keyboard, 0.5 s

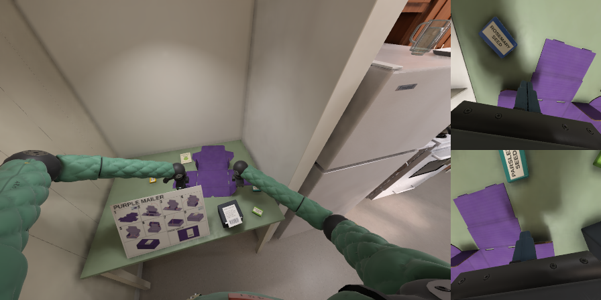R 87 854 603, 0 99 16, 4 16 -99, 0. L -273 854 584, -1 99 16, -6 -16 99, 0. Base. Head -5 41. Camera 913, 0 67 75, 100 0 0

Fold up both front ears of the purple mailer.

R> a64 r10 s3 k3 L> d63 r10 w3 k3 e1 z5
